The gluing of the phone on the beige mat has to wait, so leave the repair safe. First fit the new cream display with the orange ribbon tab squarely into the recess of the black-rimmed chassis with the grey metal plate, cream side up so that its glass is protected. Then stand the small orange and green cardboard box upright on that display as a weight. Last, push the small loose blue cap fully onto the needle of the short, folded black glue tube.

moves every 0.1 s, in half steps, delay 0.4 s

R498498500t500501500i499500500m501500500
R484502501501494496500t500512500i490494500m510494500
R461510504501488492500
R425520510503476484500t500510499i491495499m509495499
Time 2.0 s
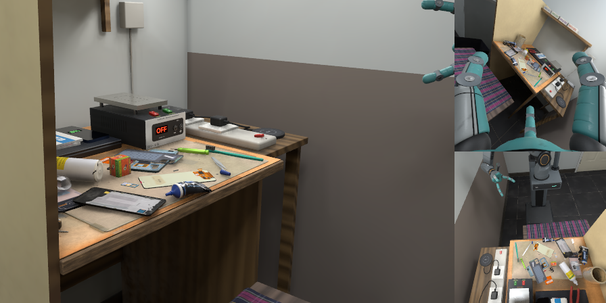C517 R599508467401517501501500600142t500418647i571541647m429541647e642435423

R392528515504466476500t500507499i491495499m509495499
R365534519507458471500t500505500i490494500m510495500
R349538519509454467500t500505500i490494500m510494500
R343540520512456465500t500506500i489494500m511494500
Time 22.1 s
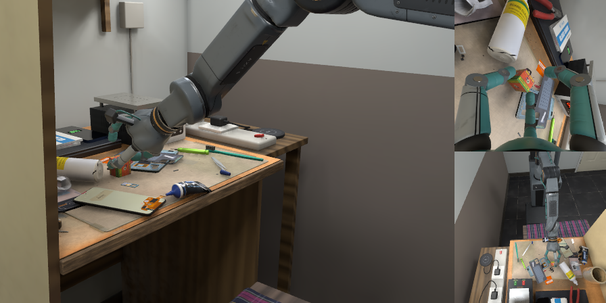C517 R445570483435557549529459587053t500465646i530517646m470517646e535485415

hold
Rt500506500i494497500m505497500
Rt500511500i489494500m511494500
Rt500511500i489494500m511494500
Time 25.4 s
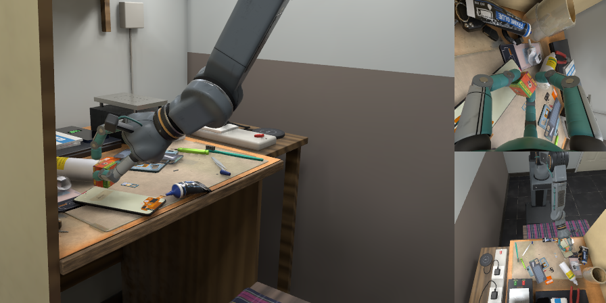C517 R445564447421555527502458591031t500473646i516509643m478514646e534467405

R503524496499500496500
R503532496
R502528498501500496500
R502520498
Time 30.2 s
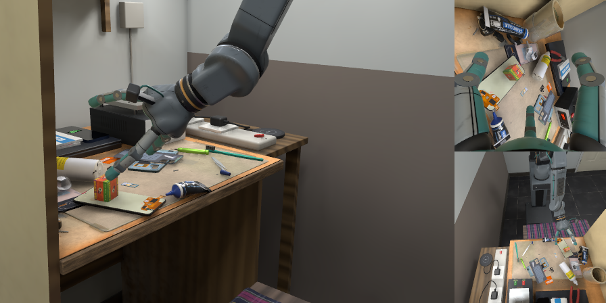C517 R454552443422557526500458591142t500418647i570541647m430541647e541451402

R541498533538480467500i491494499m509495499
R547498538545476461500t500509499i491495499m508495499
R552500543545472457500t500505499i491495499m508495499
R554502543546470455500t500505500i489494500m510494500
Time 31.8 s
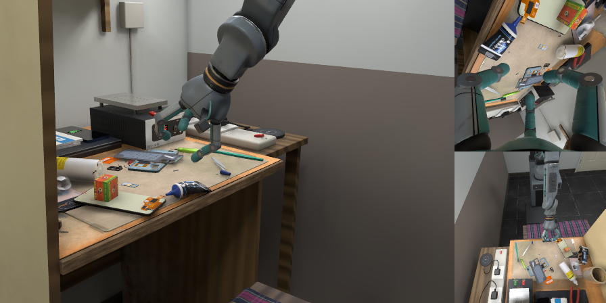C517 R479556464453580537426442532056t500455646i526515633m472516635e548447408

R550522544510454465500t500506499
R559530550510446461500t500505500
R563534552508442461500t500505500
R566538555506438464500t500503499i498499499m501499499
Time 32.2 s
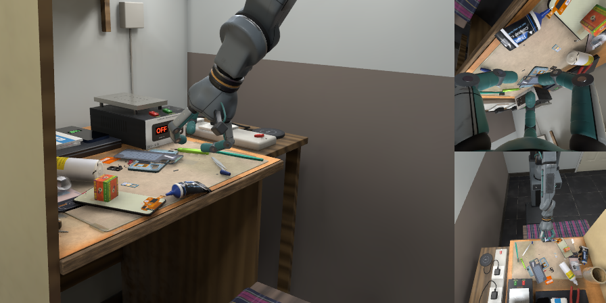C517 R484558468459584536415451519034t500471633i519511633m480512633e549448410

R564538555501440468500t500504498i495497497m505498497
R559538550500444474500t500501499i499499499m502500499
R546530540499454480500t500501501i502501501m499501501
R532520525500468488500
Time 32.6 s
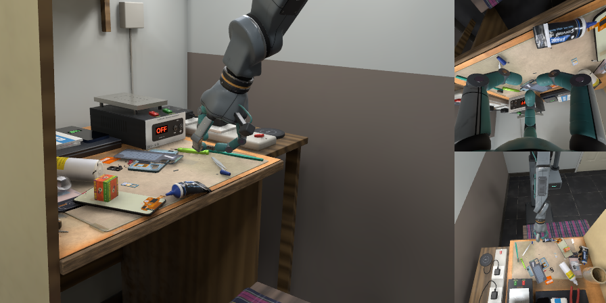C517 R492563476467589531406468492026t500477633i517510633m482510633e552451416

R518510513
hold
hold
hold
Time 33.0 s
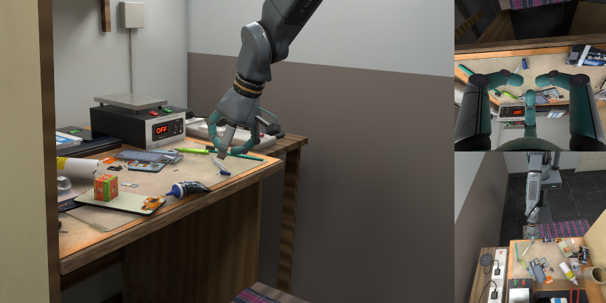C517 R501569483473594522408481465023t500479632i516509632m484510632e555457423

hold
R493516505
R488534512
R483550516
R486554514
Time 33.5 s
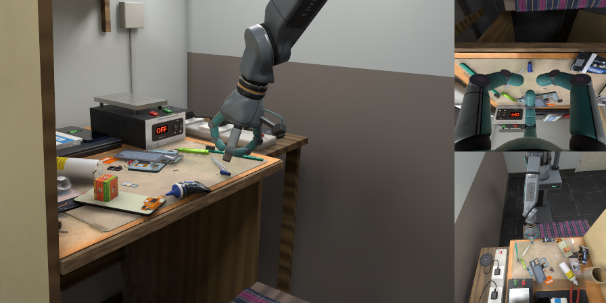C517 R502570484473594521410483461024t500480633i517510633m483510632e556459425

R488550510
R495542505
R498528502
hold
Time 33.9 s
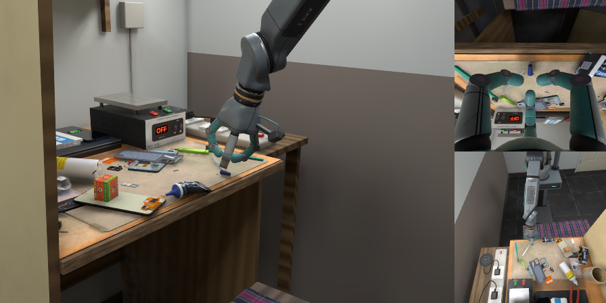C517 R500575486473594521410483461024t500480633i517510633m483510632e555463427

hold
hold
Rt500505500i496498500m504497500
R500500498
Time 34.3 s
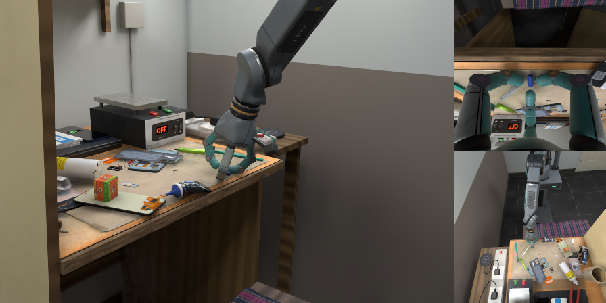C517 R499582487473594521410483461024t500480632i517510633m483510632e553470428

Ri496498500m504497500
Rt500503501i497498501m504498500
Rt500503501i497498501m504498500
R502500500t500499500i500499500m501500500
Rt500500499i498498498m502499498
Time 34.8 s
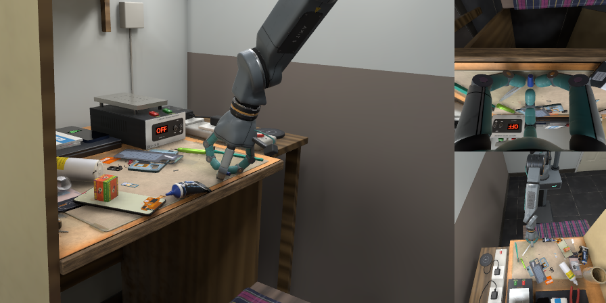C517 R499582487473594521410483461017t500484632i514509632m485508633e553470429

Rt500502497i495496496m504498496
Rt500504497i494496495m506497495
Ri495496496m505497497
Rt500504498
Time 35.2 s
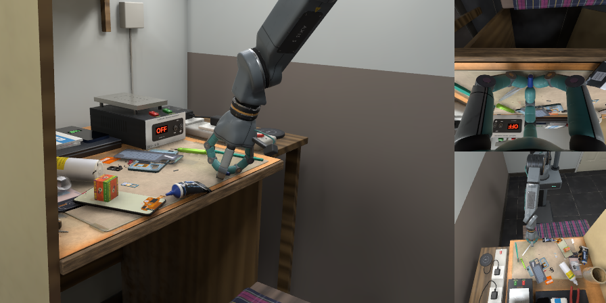C517 R499582487473594521410483461011t500486633i512508633m489506633e553470428

Rm503498499
hold
Ri495496496
Rm496503503
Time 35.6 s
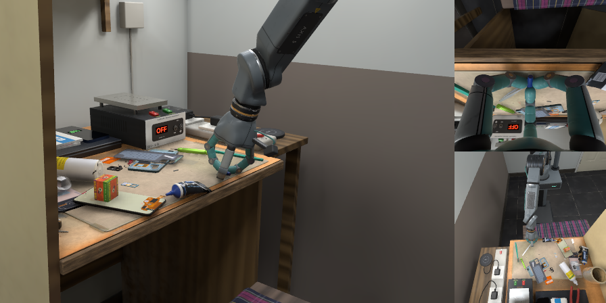C517 R499582487473594521410483461008t500487631i510507631m492505630e553470429

Rm498501499
Rt500504498m497502500
Rm495503503
Ri496495497m495503503
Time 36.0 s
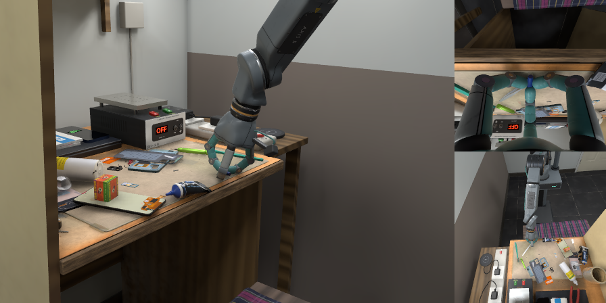C517 R499582487473594521410483461008t500487631i510507631m492505630e553470429

Ri496494497m495503503
Rm495503503
Rm495503503
Rm495503502
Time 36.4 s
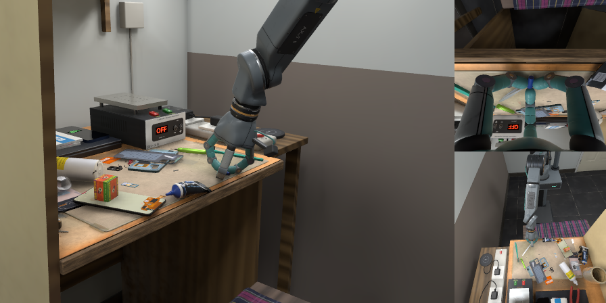C517 R499582487473594521410483461012t500487631i510508631m486508633e553470429

Rm495503502
Rm495503502
hold
hold
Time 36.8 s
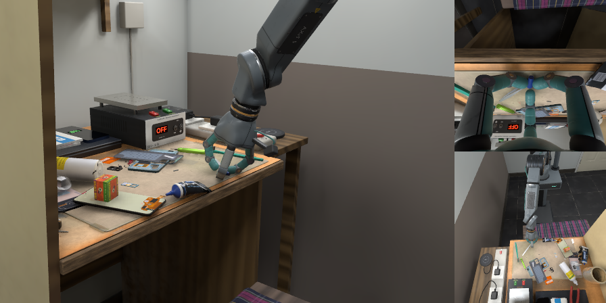C517 R499582487473594521410483461015t500487631i509508632m481511636e553470429

R500482498m485508504
R500464498500502500500m485508504
R499436496500504500500m485509503
R495418491496510499500m485509501
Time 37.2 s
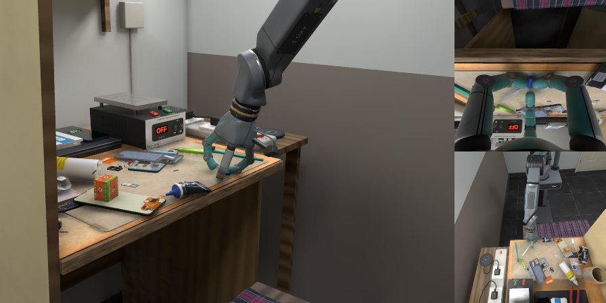C517 R499582487473594521410483461019t500487631i509508632m476514638e553470429

R478418470488528496500m484509500
R462430445479550495500m484509499
R445452426475570492500
R438468417477582490500
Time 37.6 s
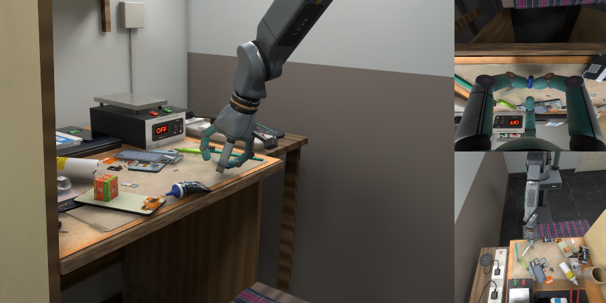C517 R499577487473594521409483462032t500487631i509507632m460523642e554467428

R435482413481590489500
R435490413488592488500
R435494413496594487500
R437500413504592486500
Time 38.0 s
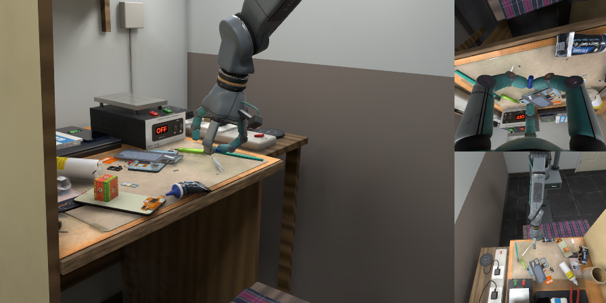C517 R493567479481597517402483487045t500487631i509507631m443533642e551461422

R438504415512592490500
R440508416518592491500
R442514418523592496500
R444518420529588498500
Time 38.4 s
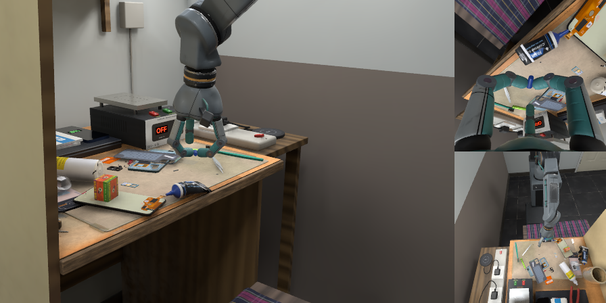C517 R484565466495598517407490535045t500487632i509507631m442533641e542463414

R450532429530580501500
R459546439528568502500
R474556459520546503500
R485556477
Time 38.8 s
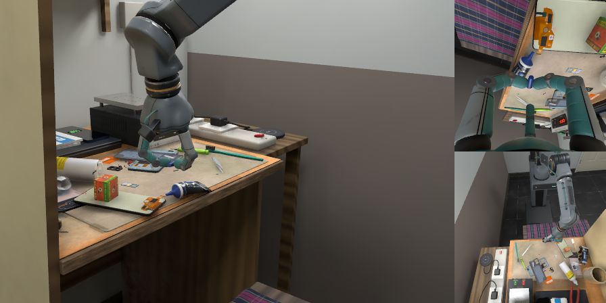C517 R474567451512596525437487577045t500487632i509507631m442533641e529473401

R495542491506510501500
hold
hold
hold
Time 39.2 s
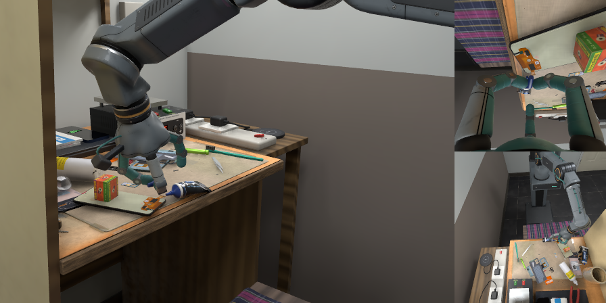C517 R469574444519593532461477589045t500487632i509507631m442533641e524483396

hold
R509504506504494499500
R516510513509490495500
R523510518509490493500
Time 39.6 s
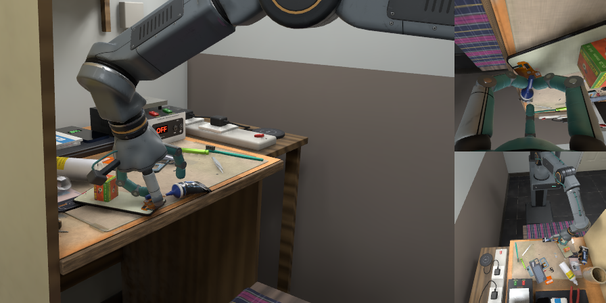C517 R469578444520592533464475590045t500487632i509507631m442533641e523488395

R525508520
R523502520
R523500520
R521498520
R520498517
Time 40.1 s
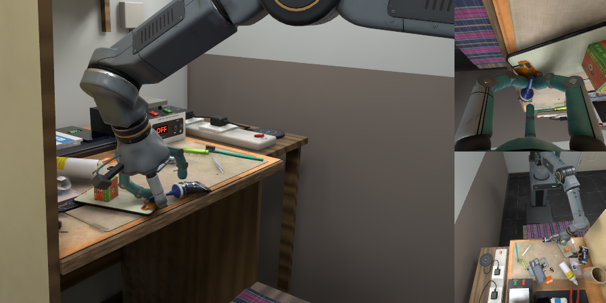C517 R470580445520591537460473588045t500487632i509507631m442533641e523488394

R514496512
R509496507
hold
hold
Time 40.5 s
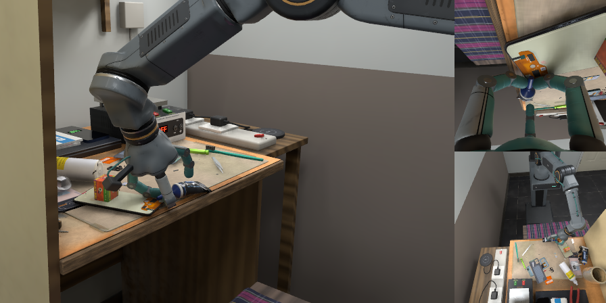C517 R474580449521590538459473587045t500487631i509507631m442533641e524485396

hold
Rm505497504
Rm510495504
Rm507496505
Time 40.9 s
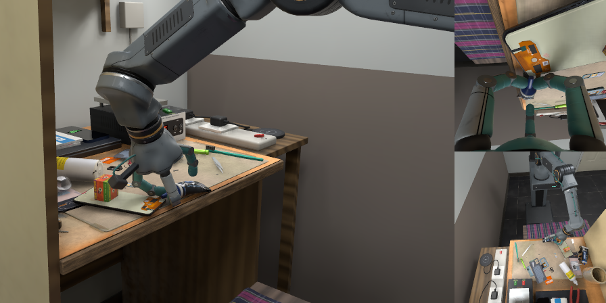C517 R475580450521590538459473587045t500487631i509507631m442533641e524485397

Rm509495504
Rm510495503
Rm512493502
Rm513492501
Rm510493501
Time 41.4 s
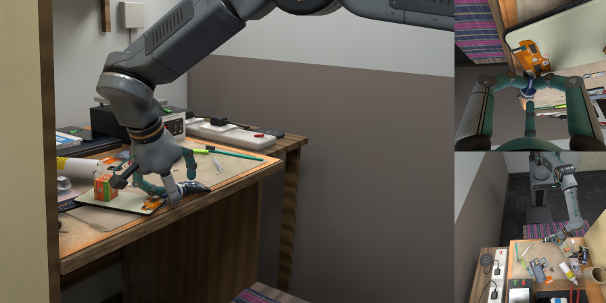C517 R475580450521590538459473587040t500487631i509507631m449530646e524485397

hold
hold
R504502501
R506502503
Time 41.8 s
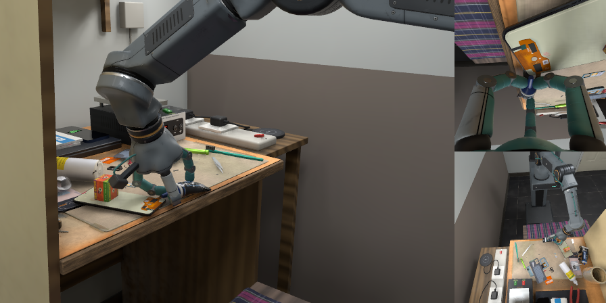C517 R475580450521590538459473587037t500487632i510507632m453528649e524485397

R508502503
hold
hold
hold
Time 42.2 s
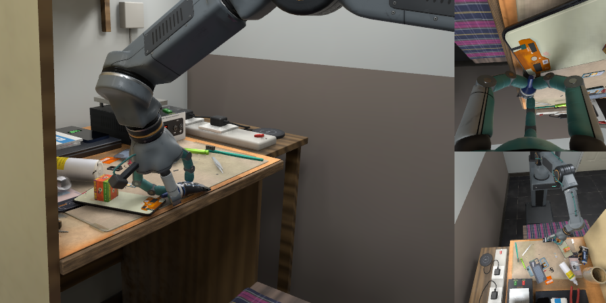C517 R475580450521590539458472587036t500486632i509507632m454528649e524485397

hold
Rm490506500
Rm487508499
Rm483510497
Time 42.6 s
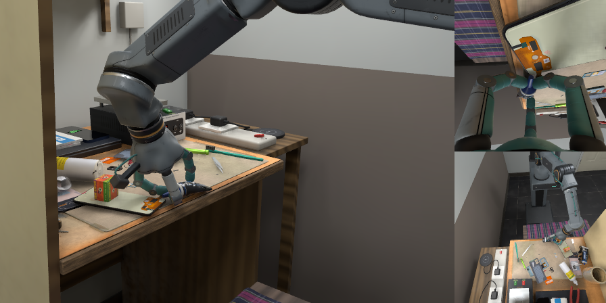C517 R476580450521590539458472587036t500487632i510507632m455528649e524484397

R502498502m484509496
Rm490505498
hold
Rm497502500
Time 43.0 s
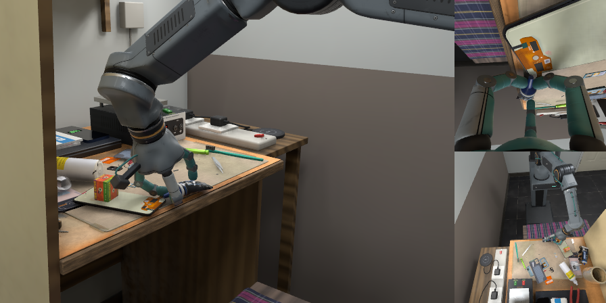C517 R476580450521590538459473587043t500487631i509507631m445533649e524484397

Rm497502500
hold
hold
R500498498
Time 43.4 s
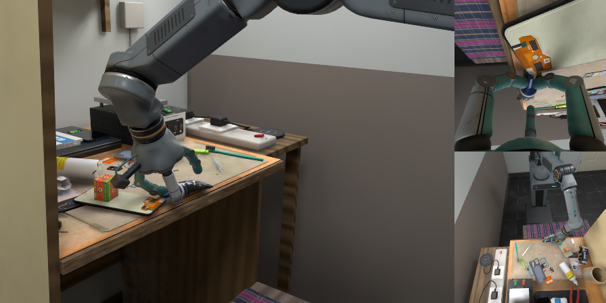C517 R476580451521590538459473587053t500487631i509507631m433540646e525484398

R497496495
R495496493
R495496493
hold
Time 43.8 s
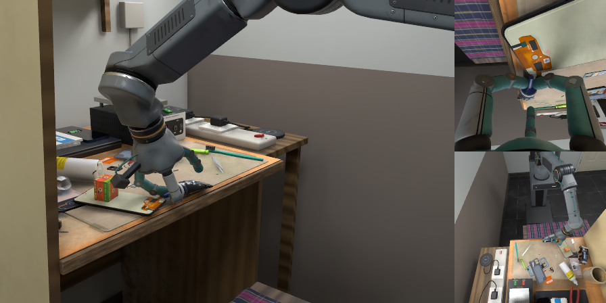C517 R476580451521590538459473587055t500488631i509507632m430542646e525484398

hold
R500498498
hold
hold
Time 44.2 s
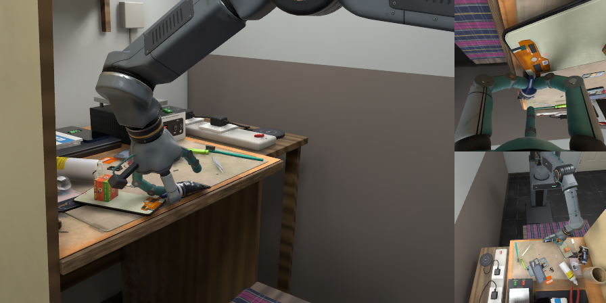C517 R475580450521590538459473587055t500488631i509507632m430542646e524485397

hold
R502496500t500502499i497496498m496502499
R502494500t500501499i499499499m499501499
R502490500t500499500i501500500m500500501
R502486498t500497500i503501500m501499501
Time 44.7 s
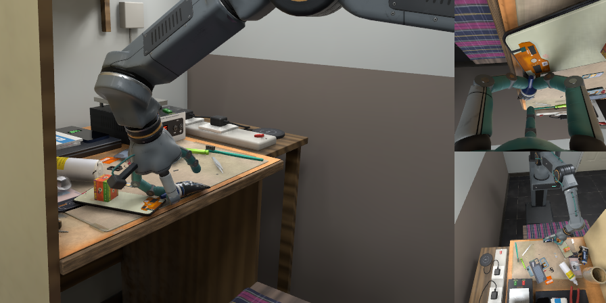C517 R475580449521590538459473587055t500488631i509507632m430542646e524485397

R502476498t500495500i504502500
R505466497t500480502i523513508m501499500
R505448497t500475511i529516514m501499500
R505432497t500474514i524512512
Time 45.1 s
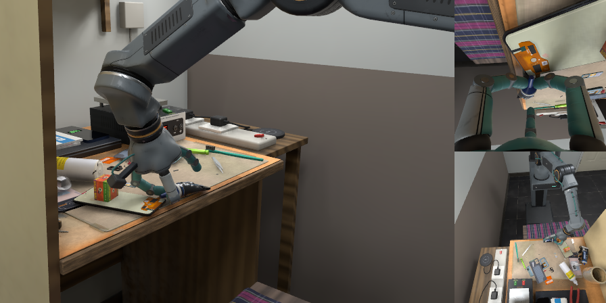C517 R475579450521590538459473587057t500487631i510508632m428543646e524485397

R505420495m500499500
R505414495
R505418495t500497501
R505428495
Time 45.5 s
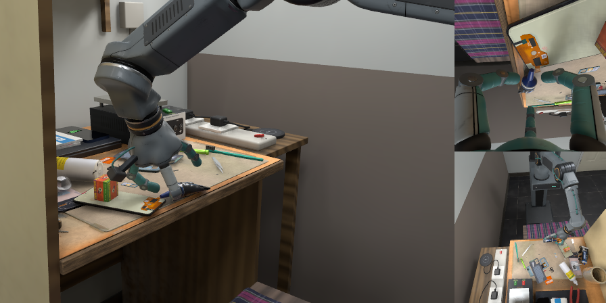C517 R475574449521590538459473587089t500464639i534521644m429542646e525479396

R503450496m502499500
Rm505497500
Rm507496500
Rm507496500
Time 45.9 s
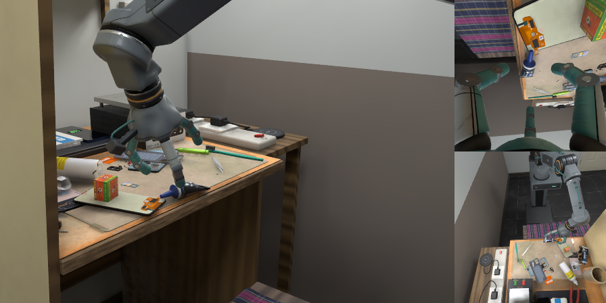C517 R475563448521590538459473587102t500453646i541524647m429541647e527472395

Rm507496500
Rm507496500
Rm508495500
Rm508495500
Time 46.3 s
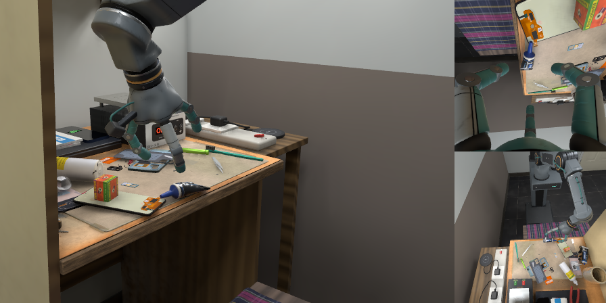C517 R475558448521590538459473587098t500452646i541524647m435538647e528468395

Rm508495500
Rm508495500
Rm509495500
Rm507496500
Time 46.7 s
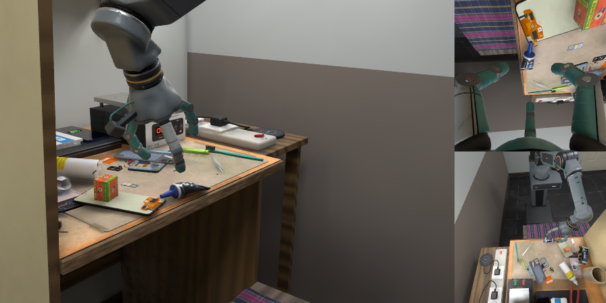C517 R475557448521590538459473587091t500452646i541524647m444533647e528468395

hold
hold
hold
hold
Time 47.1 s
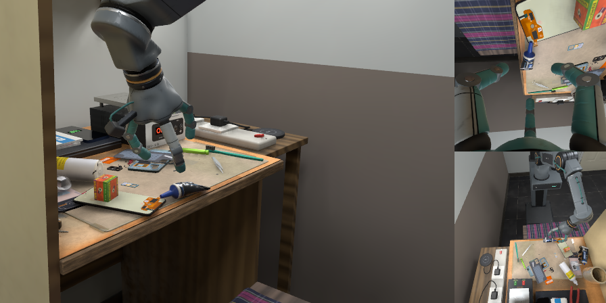C517 R475557448521590538459473587083t500452646i541524647m454526647e528468395

hold
hold
hold
hold
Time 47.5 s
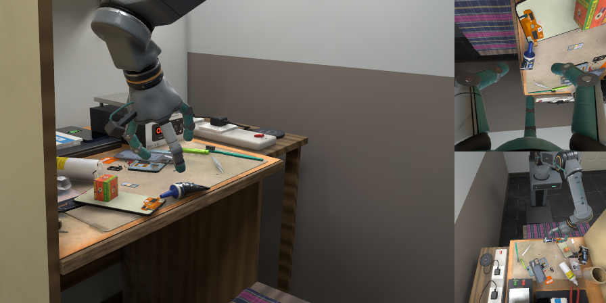C517 R475557448521590538459473587080t500452646i541524647m458524647e528469395

hold
hold
hold
hold
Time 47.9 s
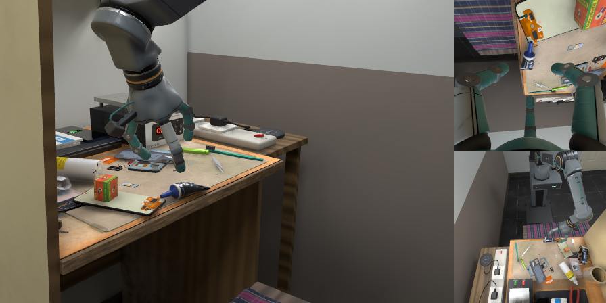C517 R475557448521590538459473587080t500452646i541524647m458524647e528469395

done
